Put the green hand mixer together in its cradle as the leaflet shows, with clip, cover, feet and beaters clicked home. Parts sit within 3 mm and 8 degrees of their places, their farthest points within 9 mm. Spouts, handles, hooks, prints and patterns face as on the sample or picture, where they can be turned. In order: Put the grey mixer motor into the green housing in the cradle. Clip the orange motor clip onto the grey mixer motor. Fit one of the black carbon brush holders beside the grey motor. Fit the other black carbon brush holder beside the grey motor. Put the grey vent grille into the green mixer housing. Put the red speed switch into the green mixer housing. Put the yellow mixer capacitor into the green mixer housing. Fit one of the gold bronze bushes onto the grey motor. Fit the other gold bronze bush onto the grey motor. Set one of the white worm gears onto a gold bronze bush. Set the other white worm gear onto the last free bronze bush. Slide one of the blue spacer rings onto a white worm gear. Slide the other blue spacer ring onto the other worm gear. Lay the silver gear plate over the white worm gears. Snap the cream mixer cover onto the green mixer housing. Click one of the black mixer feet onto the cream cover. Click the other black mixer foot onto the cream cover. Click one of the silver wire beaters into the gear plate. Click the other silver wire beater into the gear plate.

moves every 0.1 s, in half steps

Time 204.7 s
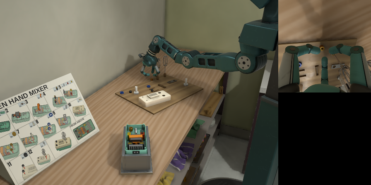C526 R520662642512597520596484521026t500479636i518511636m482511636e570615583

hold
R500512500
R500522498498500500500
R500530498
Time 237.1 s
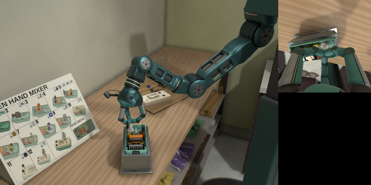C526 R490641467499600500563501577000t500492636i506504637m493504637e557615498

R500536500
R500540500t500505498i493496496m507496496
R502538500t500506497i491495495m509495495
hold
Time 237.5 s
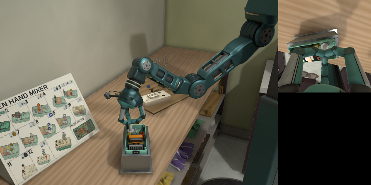C526 R490642467498600500563502577000t500493635i506504635m493504635e558616498

hold
R502524500
R502514500
R500504500
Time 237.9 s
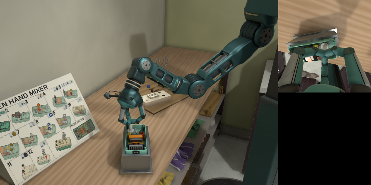C526 R490642467499600500563501577000t500493636i506503636m494504636e557616498

R502494500i492495495
R502488500t500500498i497498496m503498497
R500482502t500492500i506503499m494503499
R501478508t500487500i512507499m489507500
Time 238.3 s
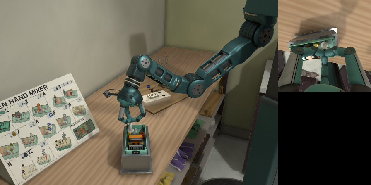C526 R490639467500600500563500577004t500489636i508505636m492505635e557615498

R501476520500502500500t500488501m489507501
R503482554500508500500i508505501
R508488590498514498500
R513494611498518498500
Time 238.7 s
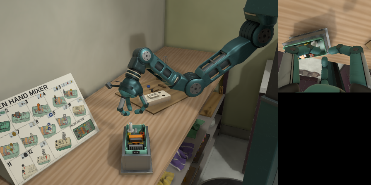C526 R491636480500600499569501573025t500479636i518510636m482510637e556616503

R519494615500518500500
R525498613502518500500
R529500608500518498500
R533500606500520498500
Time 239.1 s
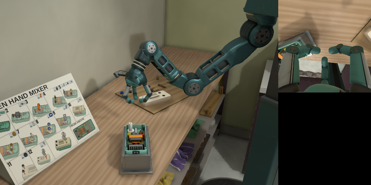C526 R497635504500600499578501563026t500479637i518511636m482511637e559621515

R535500606502520500500
R537500608502520500500
R537500608502520500500
R537502606502520498500
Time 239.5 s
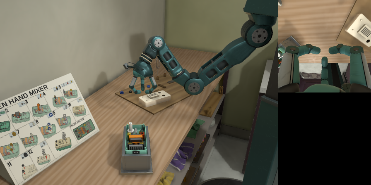C526 R504635526499600500586501551026t500479637i518511636m482511637e564626527

R537504606502522498500
R539506606500522498500
R541506606500522500500
R543506603500522500500
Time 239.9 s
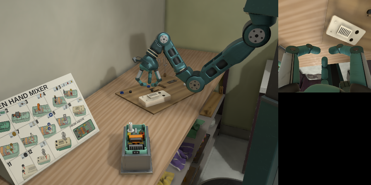C526 R513637548500600499593501536026t500479637i518511636m482511637e569628538

R547506603502522500500
R551506601502522498500
R554508599502522498500
R558510594500524500500
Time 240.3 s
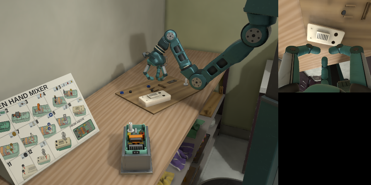C526 R523638569500600500598500521026t500479637i518511636m482511637e576630548

R562510594500524500500
R566510592500522500500
R568512588502522500500
R570514586502524498500
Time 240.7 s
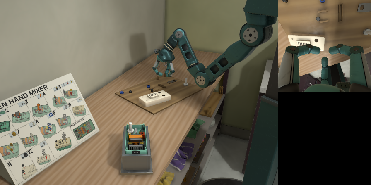C526 R537640588499600500600501504026t500479637i518511636m482511637e585631556

R574514585502524498500
R575514581500522500500
R579516579500522500500
R581516577500522500500
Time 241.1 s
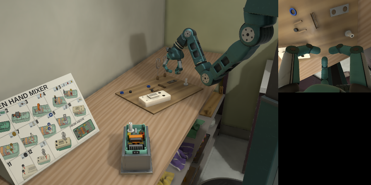C526 R551643603500600499599500490026t500479637i518511636m482511637e594632562

R583518573502522500500
R587520569502522500500
R584524561502522498500
R559530538500514498500
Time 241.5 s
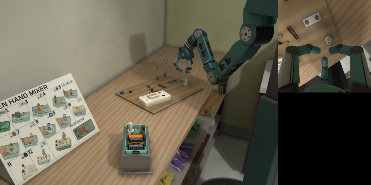C526 R569647617500600500597500474026t500479637i518511636m482511637e604633566

R527536518500506500500
R506534504502502500500
R500528500
R500516498
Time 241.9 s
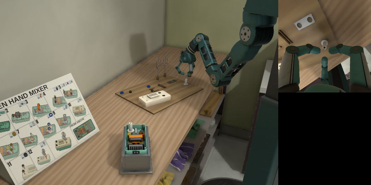C526 R572655620500600500596500471026t500479637i518511636m482511637e607635564

R500506500500500500500
hold
hold
R498510500
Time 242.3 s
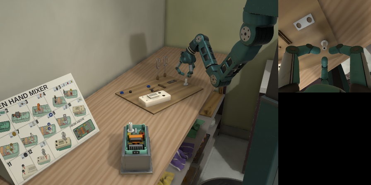C526 R573655620500600500596500471026t500479637i518511636m482511637e607635564

R498522500
R500532498
R500536500
R500536500
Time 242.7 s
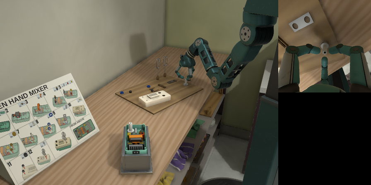C526 R572662620500600500596500471026t500479637i518511636m482511637e608637561

R500534500
R500532498
R500526500
R500514500
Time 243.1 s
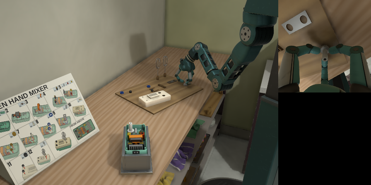C526 R572668620500600500596500471026t500479637i518511636m482511637e609639559

hold
hold
R500500500t500503500i498499500m503499500
Rt500506500i496498500m504497500
hold
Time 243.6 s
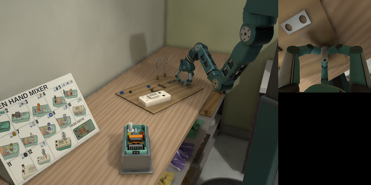C526 R572668620500600500596500471021t500481637i517510636m483510637e609639558

Rt500504500i496497500m505497500
Rt500504500i496497500m505497500
Rt500504500i496497500
Rt500504500i496497500m505497500
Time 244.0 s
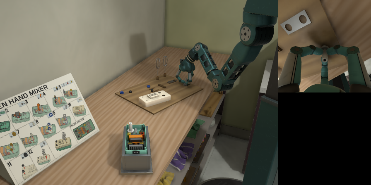C526 R572668620500600500596500471011t500487637i513507637m488507637e609639558

Rt500503497i494496495m507496495
Rt500512489i482490483m518490483
Rt500520480i473485469m526485468
R500498500t500522480i472484467m528484467
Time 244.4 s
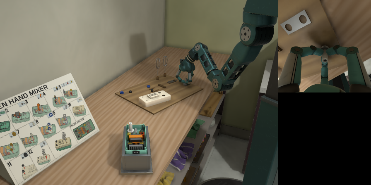C526 R572668620500600500596500471008t500488635i512507636m490506636e609639558

R500486500
R500474500m528484467
R500466500
R500466500
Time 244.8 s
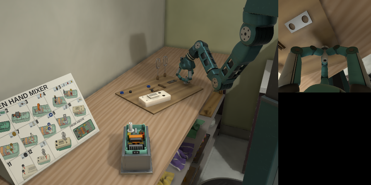C526 R572664620500600500596500471008t500488636i512507636m490506636e608638560

R500478500
hold
R500500500
hold
R500498500
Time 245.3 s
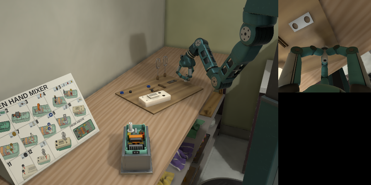C526 R572661620500600500596500471008t500488636i512507636m490506636e608637561

R500488500
R500478500
R496470498
R487466491500496500500
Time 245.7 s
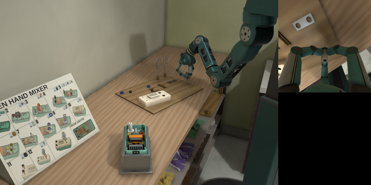C526 R572656619500600500596500471008t500488636i512507636m490506636e607636562

R460466469500486500500
R434470444500478500500
R421474429500474500500
R421478423498472500500
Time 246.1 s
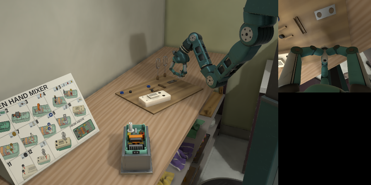C526 R559650608500600501599500487008t500488636i512507636m490506636e601635561

R425480419498472500500
R427482419500472500500
R428484416500472500500
R428484416500470500500
